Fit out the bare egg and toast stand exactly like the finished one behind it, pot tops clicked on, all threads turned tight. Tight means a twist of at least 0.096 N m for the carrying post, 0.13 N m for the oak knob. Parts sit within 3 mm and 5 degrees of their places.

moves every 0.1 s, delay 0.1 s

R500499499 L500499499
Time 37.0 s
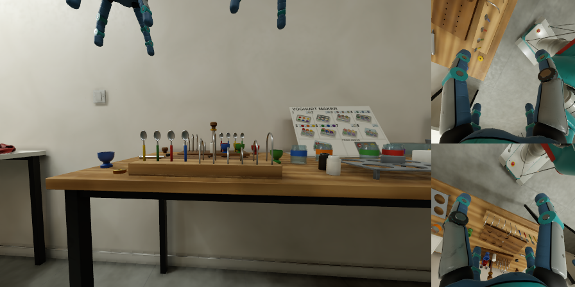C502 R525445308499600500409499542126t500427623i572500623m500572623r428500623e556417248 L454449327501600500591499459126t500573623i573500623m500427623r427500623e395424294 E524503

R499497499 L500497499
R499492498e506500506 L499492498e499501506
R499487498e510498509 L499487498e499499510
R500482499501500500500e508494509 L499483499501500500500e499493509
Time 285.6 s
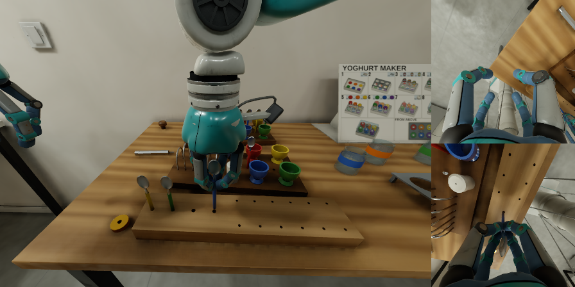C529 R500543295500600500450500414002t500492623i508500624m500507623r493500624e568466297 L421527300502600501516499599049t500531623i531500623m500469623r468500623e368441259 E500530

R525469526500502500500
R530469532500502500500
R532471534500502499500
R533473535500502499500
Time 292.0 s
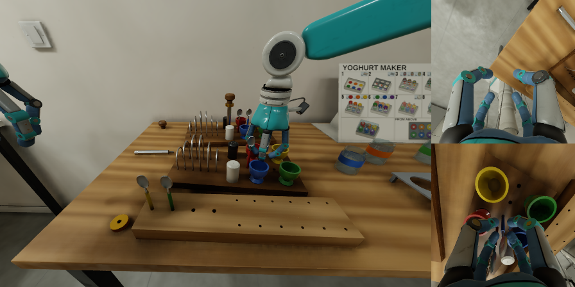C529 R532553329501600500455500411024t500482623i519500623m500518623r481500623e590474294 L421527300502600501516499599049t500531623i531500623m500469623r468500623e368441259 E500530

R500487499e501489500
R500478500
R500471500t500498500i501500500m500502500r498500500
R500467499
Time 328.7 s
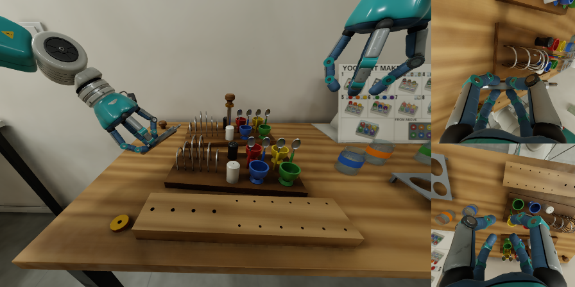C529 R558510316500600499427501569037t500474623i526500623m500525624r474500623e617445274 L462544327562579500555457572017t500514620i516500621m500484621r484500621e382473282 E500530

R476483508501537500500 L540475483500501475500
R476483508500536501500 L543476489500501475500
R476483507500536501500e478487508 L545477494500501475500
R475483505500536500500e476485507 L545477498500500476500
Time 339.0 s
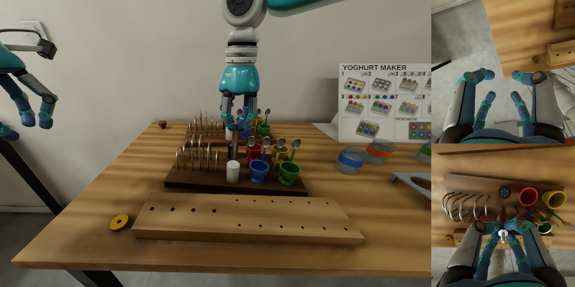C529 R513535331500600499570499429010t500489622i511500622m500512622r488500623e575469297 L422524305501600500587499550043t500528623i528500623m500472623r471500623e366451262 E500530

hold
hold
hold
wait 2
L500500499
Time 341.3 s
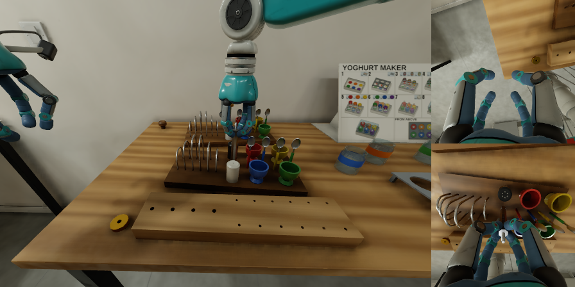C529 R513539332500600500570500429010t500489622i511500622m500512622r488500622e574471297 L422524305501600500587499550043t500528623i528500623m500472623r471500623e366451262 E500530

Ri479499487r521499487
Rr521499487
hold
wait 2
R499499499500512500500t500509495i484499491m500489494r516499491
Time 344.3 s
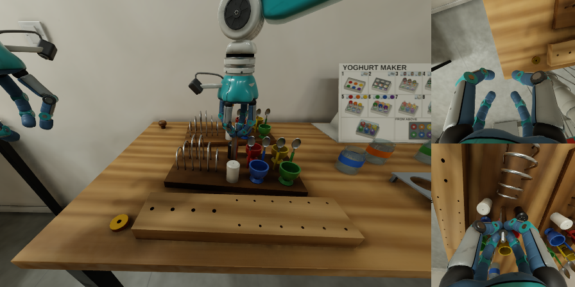C529 R513539331501600500568499573009t500490622i510500622m500512622r488500622e572465297 L422524305501600500587499550043t500528623i528500623m500472623r471500623e366451262 E500530

R500499499500556500500e498496500
R500499499500546500500
R499499499500534500500
R500499499500519500500
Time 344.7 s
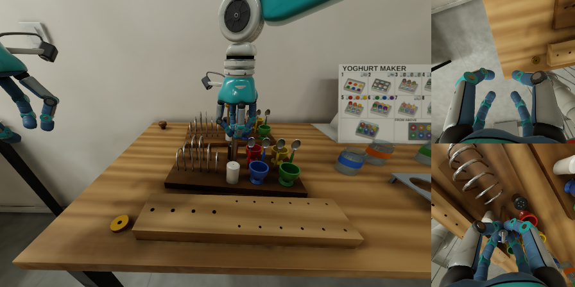C529 R513540331501600499600499503009t500490622i511500622m500512622r488500622e572465297 L422525305501600500587499549043t500528623i528500623m500472623r471500623e367452262 E500530

R499499499500507500500
hold
hold
Rt500510494i483500490m501486493r517500490
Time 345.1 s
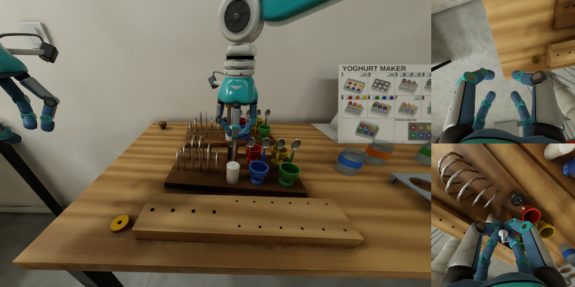C529 R513540331501600499599499485009t500490622i511500622m500512622r488500622e571465297 L422525305501600500587499549043t500528623i528500623m500472623r471500623e366452262 E500530

R500499498t500504498i494500497m500495498r506500497
Rt500499500i501500500m500501500r499500500
Rt500498500i502500500m500502500r498500500
Rt500497500i503500500m500503500r497500500
Rt500496500i503500500m500504500r496500500
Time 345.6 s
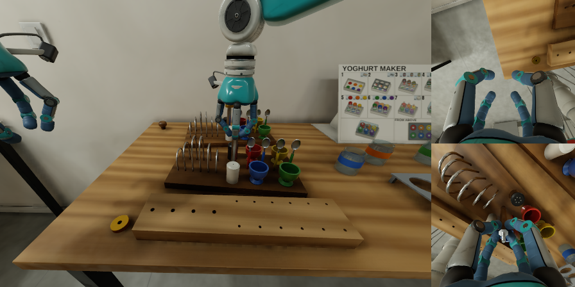C529 R513540331500600499599499485014t500487622i513500623m500514623r486500623e572465297 L422525305501600500587499550043t500528623i528500623m500472623r471500623e366452262 E500530

Rt500490500i511500500m500510500r491500500
Ri511500500m500508500
Ri508500500r493500500
hold
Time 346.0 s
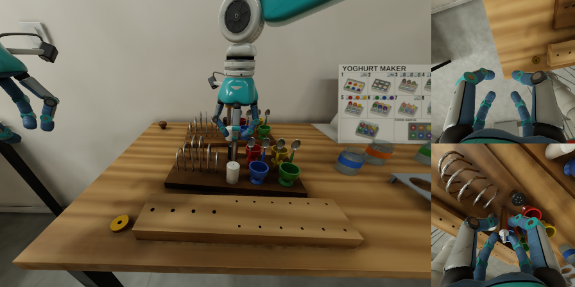C529 R513540331500600499599499486030t500478622i522500623m500522623r479500623e572465297 L422525305501600500587499550043t500528623i528500623m500472623r471500623e366452262 E500530

Rt500499501
R501498499501498500500t500499501
R501498499501494500500
R500499499501485500500
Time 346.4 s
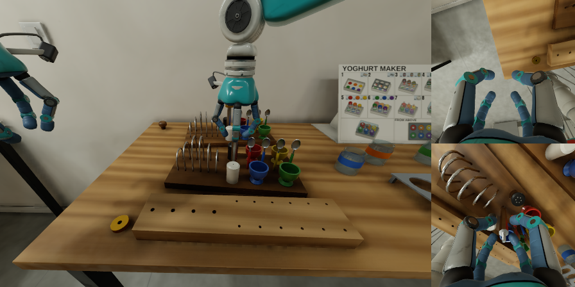C529 R513540331500600500599500488034t500477623i524500623m500523623r476500623e572465297 L422525305501600500587499550043t500528623i528500623m500472623r471500623e366452262 E500530

R500499499500473500500e500500500 Le501500500
R500499499500459500500
R500498499500449500500
R500498499500445500500
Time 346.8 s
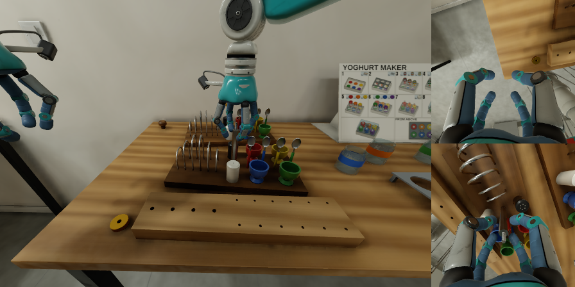C529 R513539331500600500594500535034t500476623i524500623m500523623r476500623e572464297 L422524305501600500587499550043t500528623i528500623m500472623r471500623e367451262 E500530

R500499499500443500500e501502500
R500499499500443500500
R500498499500443500500
R500499499500443500500
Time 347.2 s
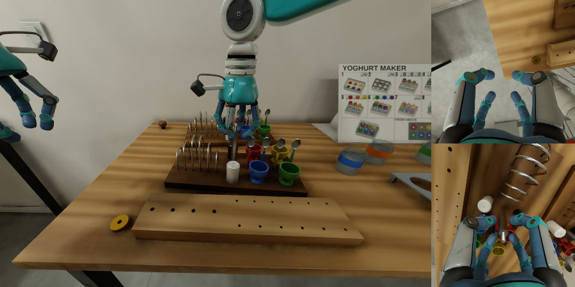C529 R513540331500600500536500593034t500476623i524500623m500523623r476500623e573466297 L422525305501600500587499549043t500528623i528500623m500472623r471500623e367451262 E500530

R500499500500443500500e500502500
R500499500500443499500
R500498499501443499500
R500499498500443500500
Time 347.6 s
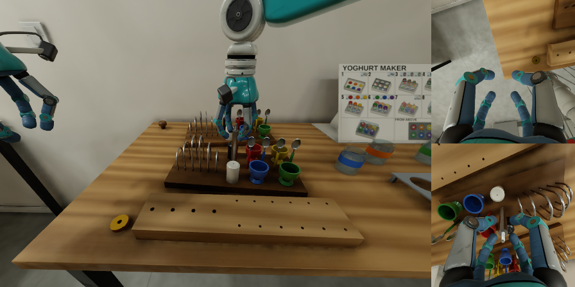C529 R513540331500600500453500589034t500476623i524500623m500523623r476500623e573468297 L422525305501600500587499550043t500528623i528500623m500472623r471500623e367451262 E500530

R500498499500443500500e501502500
R500498500500443500500
R500498499500443500500
R500499499500443500500e500502500
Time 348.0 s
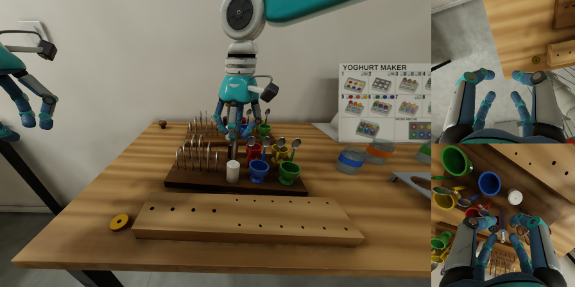C529 R513539331500600500403500523034t500476623i524500623m500523623r476500623e574469297 L422524305501600500587499550043t500528623i528500623m500472623r471500623e367451262 E500530

R500499499500443500500
R500499499501443500500
R500499499501443499500
R500498499500442499500e499501500
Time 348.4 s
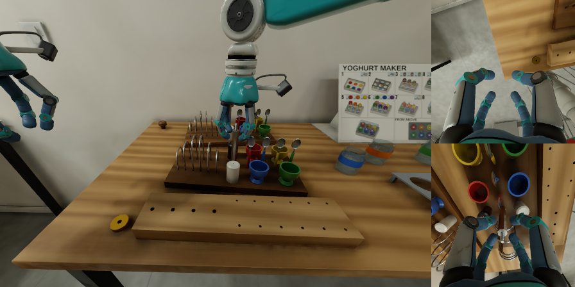C529 R513540331500600500418500442034t500476623i524500623m500523623r476500623e575470297 L422525305501600500587499550043t500528623i528500623m500472623r471500623e367451262 E500530

R500498499500443500500
R500498499500443500500e500499500
R500498499500443500500t500502500i497500501m500498501r503500501
R500499499500443500500t500504499i496500499m500496499r504500499
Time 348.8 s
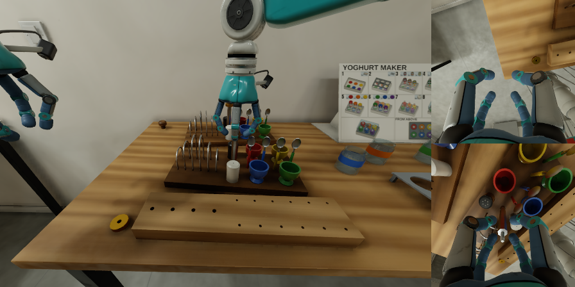C529 R513539331500600500490500400034t500476623i524500623m500523623r476500623e574471297 L422524305501600500587499549043t500528623i528500623m500472623r471500623e367451262 E500530

R500500499500444500500t500504500i497500500m500498500r502500500
R500499500501452500500t500505500i495500500m500495500r505500500e501501500
R500498500501462500500t500508500i492500500m500492500r508500500
R500498499500473500500t500505500i490500500m500489500r511500500
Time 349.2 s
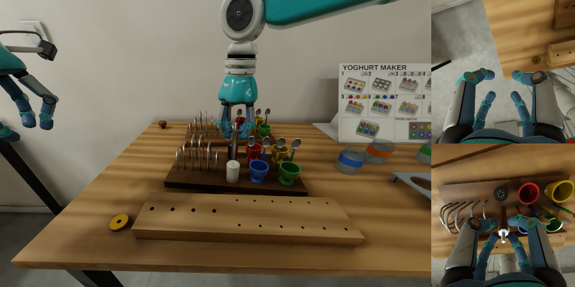C529 R513539331500600500561500421025t500481623i520500623m500520623r480500623e575471297 L422524305501600500587499550043t500528623i528500623m500472623r471500623e367451262 E500530

R500498499500482500500t500505500i495500500m500495500r505500500
R500499499500491500500t500504500i495500500m500495500r505500500
Rt500503499i496500498m500496498r503500498
Rt500506496i489500494m500490494r510500494
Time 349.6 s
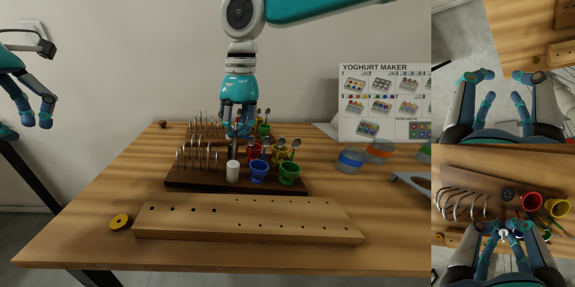C529 R513539331500600500578500437013t500487624i514500624m500513624r487500623e575471297 L422524305501600500587499550043t500528623i528500623m500472623r471500623e367451262 E500530

Rt500510493i484500490m500484490r515500490
Rt500510494r514500492
Rm500486492
Ri486500492
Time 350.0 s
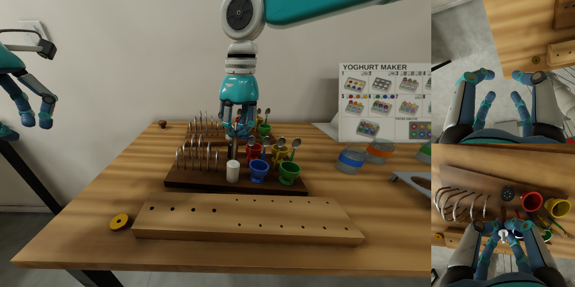C529 R513539331500600500577500437010t500488622i512500622m500512622r489500622e575472297 L422524305501600500587499550043t500528623i528500623m500472623r471500623e367451262 E500530

hold
R500497499
hold
R499497499
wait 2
R500497499500512500500
R500497499500527500500e499496500
R499497499500542500500
R499497499500553500500
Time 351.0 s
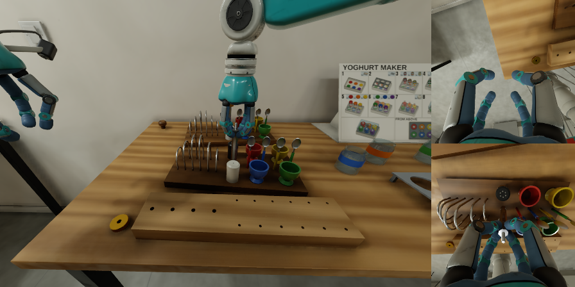C529 R513540331500600500558500418010t500488622i512500622m500512622r489500622e575472297 L422524305501600500587499549043t500528623i528500623m500472623r471500623e367451262 E500530

R500497499500558500500e500498500
R500497499501559500500
R500497499501559500500
R500497499500559501500e500496500
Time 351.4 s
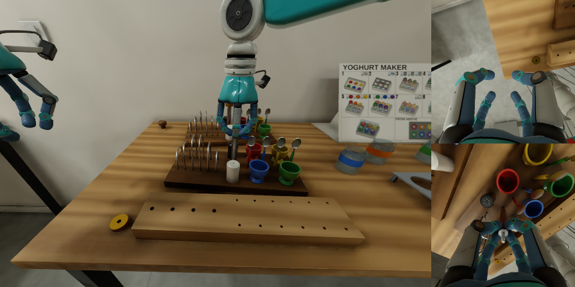C529 R513539331500600500476500403010t500488622i512500622m500512622r489500622e574471297 L422524305501600500587499550043t500528623i528500623m500472623r471500623e367451262 E500530

R500497499500559501500
R500497499500559500500
R500497499500559500500e499497500
R500497499500559500500
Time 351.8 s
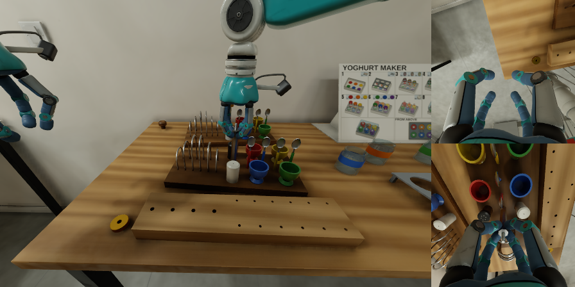C529 R513540331500600500410500457010t500488622i512500622m500512622r489500622e574470297 L422525305501600500587499550043t500528623i528500623m500472623r471500623e367451262 E500530

R500497499500559500500
R500497499500559501500e500496500
R500497499500559501500
R500497499500559500500
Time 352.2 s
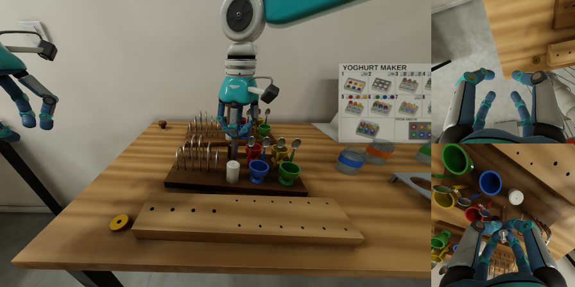C529 R513540331500600500409500542010t500488622i512500622m500512622r489500622e574469297 L422524305501600500587499549043t500528623i528500623m500472623r471500623e367451262 E500530

R500497498500559500500e499496500
R500497498500559500500
R500497499500559500500
R500497498500559500500e499496500
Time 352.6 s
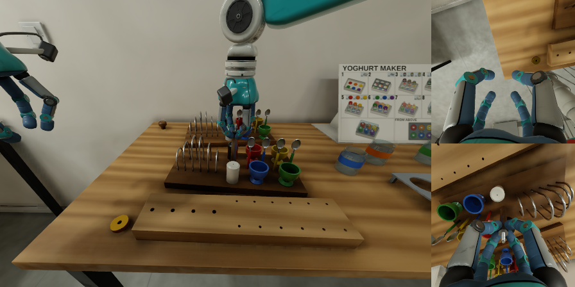C529 R513540331500600500474500597010t500488622i512500622m500512622r489500622e574468297 L422525305501600500587499549043t500528623i528500623m500472623r471500623e367451262 E500530

R500497498500559501500
R500497498500559501500
R499497498500559500500e497493500
R499497499500559500500
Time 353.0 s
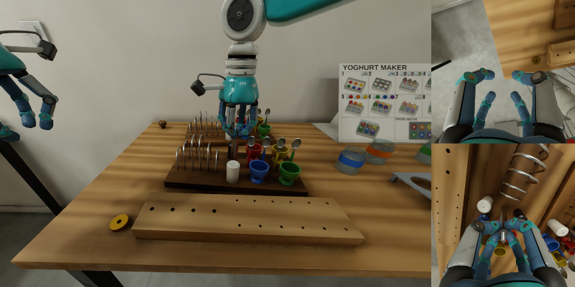C529 R513540331500600500558501581010t500488622i512500622m500512622r489500622e574467297 L422524305501600500587499550043t500528623i528500623m500472623r471500623e367451262 E500530

R499497499500559500500
R500497499500557500500
R499497499501547500500e499495499
R499497499501535500500
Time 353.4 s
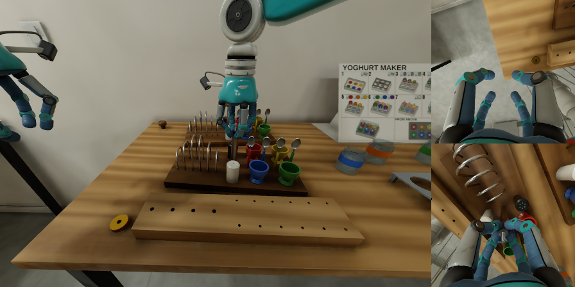C529 R513540331500600499599500510010t500488622i512500622m500512622r489500622e572465297 L422524305501600500587499550043t500528623i528500623m500472623r471500623e367451262 E500530

R500497499500519500500
hold
R500497499500501500500
hold
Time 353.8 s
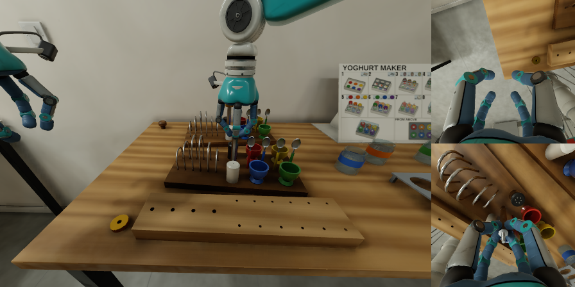C529 R513540331500600500599500486010t500488622i512500622m500512622r489500622e572464297 L422525305501600500587499550043t500528623i528500623m500472623r471500623e367451262 E500530

hold
Rt500507496i489500494m500489494r510500495
Rt500502499i496500498m500496498r503500498
Rt500499500i501500500m500501500r499500500
Rt500498500i502500500m500502500r498500500
Rt500497500i503500500m500503500r497500500
Rt500496500i504500500m500504500r496500500
Rt500492500i508500500m500509500r491500500
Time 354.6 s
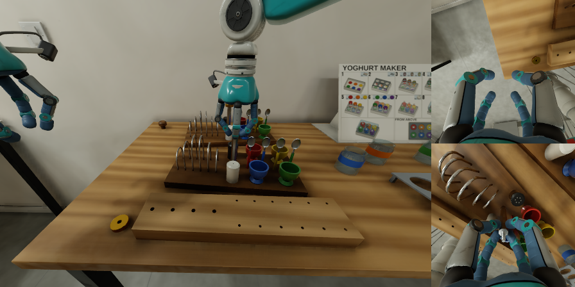C529 R513540331500600500599500486016t500485622i515500623m500515623r486500622e572464297 L422525305501600500587499550043t500528623i528500623m500472623r471500623e367451262 E500530

Rt500492500i508500500
Rt500494501r493500501
hold
hold
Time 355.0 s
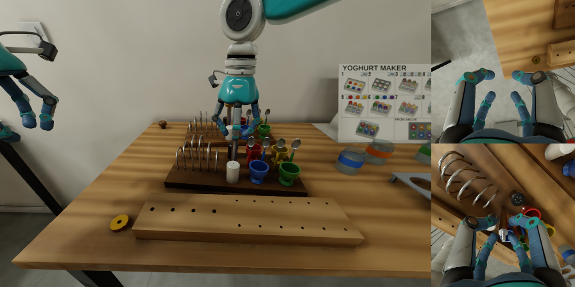C529 R513540331500600500599500486032t500477623i522500623m500522623r478500623e572464297 L422525305501600500587499550043t500528623i528500623m500472623r471500623e367451262 E500530

R500499499500498500500
R500499499501494500500
R500499499501485500500
R500498499500473500500
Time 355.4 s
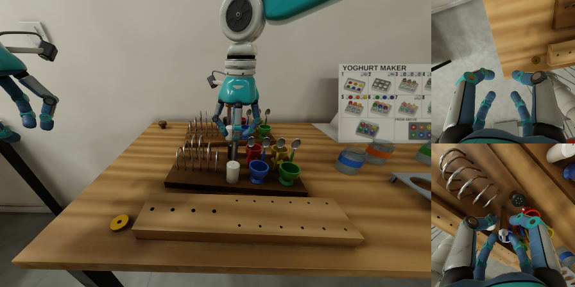C529 R513540331500600500600500493033t500476623i523500623m500523623r477500623e572464297 L422525305501600500587499550043t500528623i528500623m500472623r471500623e367451262 E500530

R500498499500459500500e500502501
R500499500500449500500
R500499500500445500500
R500499499500443500500e499503501
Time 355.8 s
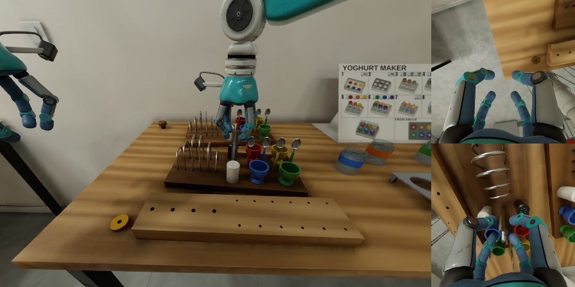C529 R513540331500600500584500554033t500476623i523500623m500523623r477500623e573465297 L422525305501600500587499550043t500528623i528500623m500472623r471500623e367451262 E500530

R500498499500443499500
R500498499500443499500
R500499499500443500500
R500499499500443500500e501503500
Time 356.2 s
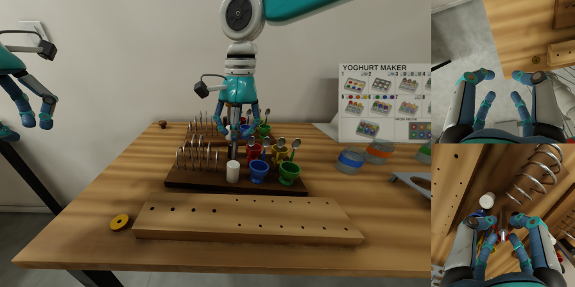C529 R513540331500600500514500599033t500476623i523500623m500523623r477500623e573467297 L422524305501600500587499550043t500528623i528500623m500472623r471500623e367451262 E500530

R500498499500443500500
R499498499500443500500
R500499499500443500500e501503500
R500499499500443500500
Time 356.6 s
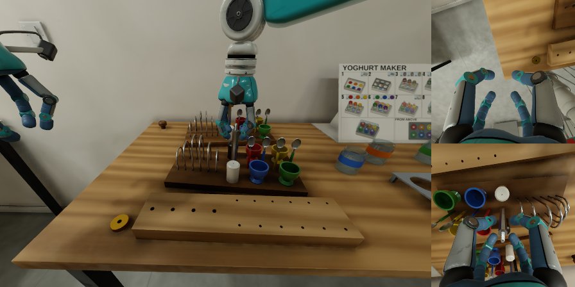C529 R513540331500600500435500576033t500476623i523500623m500523623r477500623e574469297 L422524305501600500587499550043t500528623i528500623m500472623r471500623e367451262 E500530

R500498499501443500500
R500498499501443500500e501501500
R501499499500443499500
R500499500500443499500
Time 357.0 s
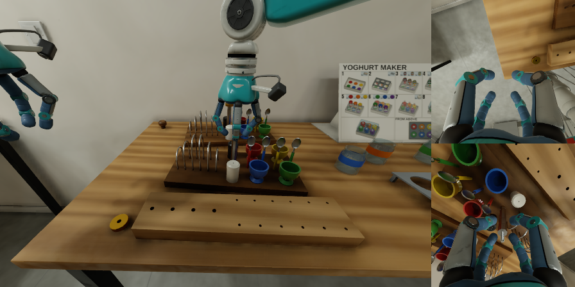C529 R513539331500600500400500501033t500476623i523500623m500523623r477500623e574469297 L422524305501600500587499549043t500528623i528500623m500472623r471500623e367451262 E500530

R500499499500443500500e500500500
R500498499500443500500
R500498499501443500500
R500499499501443499500
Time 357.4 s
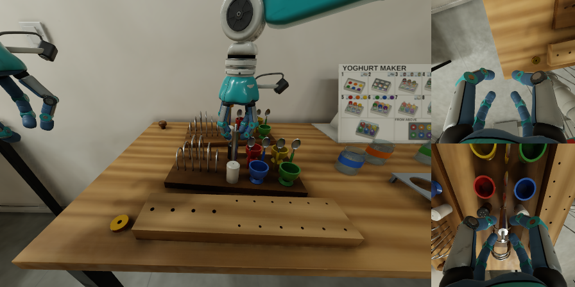C529 R513540331500600500433500426033t500476623i523500623m500523623r477500623e574470297 L422525305501600500587499549043t500528623i528500623m500472623r471500623e367451262 E500530

R500498500500443499500
R500499499500442500500t500502500i498500501m500498501r502500500e501501500
R500499499500443500500t500504499i496500499m500496499r505500499
R500498499500445500500t500504500i498500500m500498500r503500500
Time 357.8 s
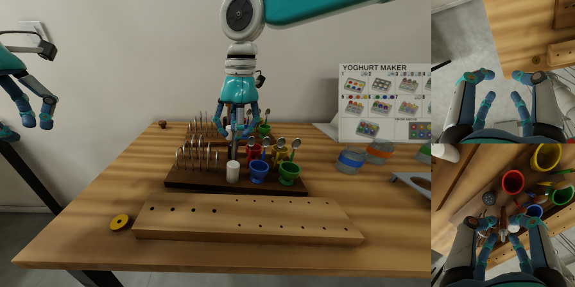C529 R513539331500600500512500401032t500477623i523500623m500523623r477500623e574471297 L422524305501600500587499550043t500528623i528500623m500472623r471500623e367451262 E500530

R500498499500452500500t500505500i495500500m500495500r505500500
R500499499501461500500t500508500i492500500m500492500r508500500e500498500
R500499499501473500500t500502499i498500499m500498499r502500499
R500498499500483500500t500506498i492500497m500492497r508500497
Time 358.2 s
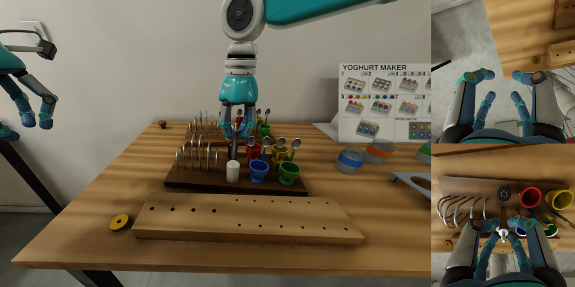C529 R513540331500600500571500429019t500484623i517500623m500517623r483500623e575472297 L422524305501600500587499549043t500528623i528500623m500472623r471500623e367451262 E500530

R500499499500491500500t500504500i496500500m500496500r505500500
R500498500500497500500t500503501i498500501m500498501r503500501
Rt500498501i502500501m500502501r498500501
Rt500502498i495500497m500495497r504500497
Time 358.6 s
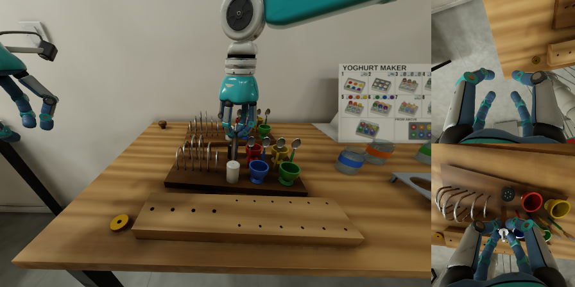C529 R513539331500600500578500438014t500487623i515500623m500514623r487500623e575471297 L422525305501600500587499550043t500528623i528500623m500472623r471500623e367451262 E500530

Rt500507495i489500493m500489493r511500493
Rt500505497i493500496m500493496r507500496
Rt500505498i493500497m500493497r507500497
R500498499t500505498i493500497m500492497r508500497
R500498499500507500500t500505497i492500496m500492496r508500496
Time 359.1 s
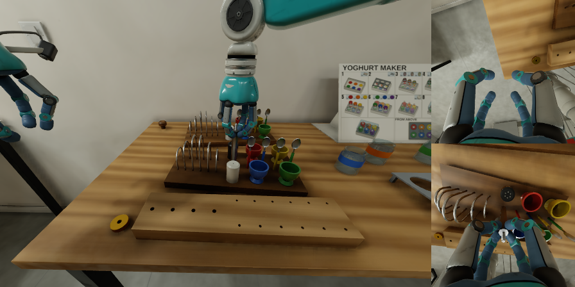C529 R513540331500600500578500438012t500488622i513500621m500513621r488500621e575471297 L422525305501600500587499549043t500528623i528500623m500472623r471500623e367451262 E500530

R500498499500519500500m500491496
R500499499500534500500i491500496r509500495
R500499499500548500500
R501498499500556500500e500497500
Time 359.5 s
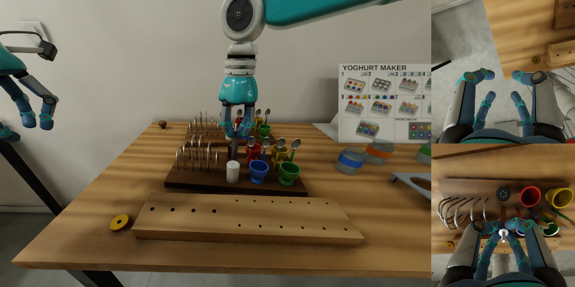C529 R513540331500600500558500418012t500488622i513500621m500513622r488500622e575472297 L422524305501600500587499550043t500528623i528500623m500472623r471500623e367451262 E500530

R501498500500558500500r508500496
R501499500500559500500t500507497i490500495m500490495r510500495
R501499499500559500500t500508496i489500493m500489493r512500493e499496500
R501498499500559500500i488500493m500488493
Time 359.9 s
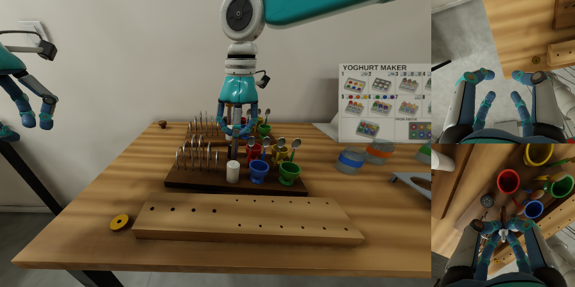C529 R513540331500600500477500403012t500488622i513500622m500513622r488500622e575471297 L422524305501600500587499550043t500528623i528500623m500472623r471500623e367451262 E500530

R501498499500559500500
R501498499501560500500i489500494
R501498499501559500500e500496500
R500498499500559501500
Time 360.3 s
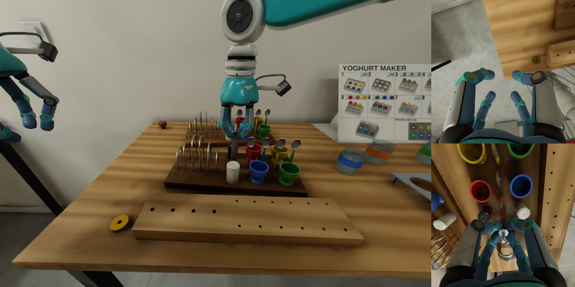C529 R513540331500600500410500456011t500488622i513500621m500513621r488500621e574471297 L422525305501600500587499550043t500528623i528500623m500472623r471500623e367451262 E500530

R500498498500559501500
R501498498500559501500e501497500
R500498498500559500500
R500498498500560500500
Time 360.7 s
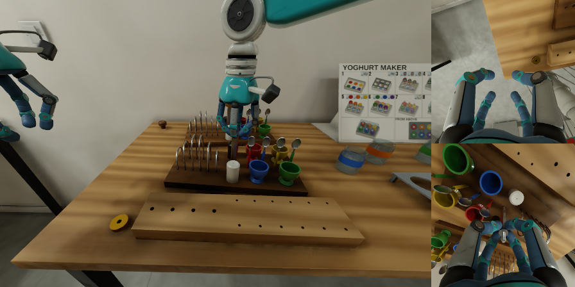C529 R513540331500600500409500541011t500488621i513500621m500513621r488500621e574469297 L422524305501600500587499550043t500528623i528500623m500472623r471500623e367451262 E500530

R500498499500559501500e499495500
R500499499500559501500
R500498498500559500500
R500498498500559500500
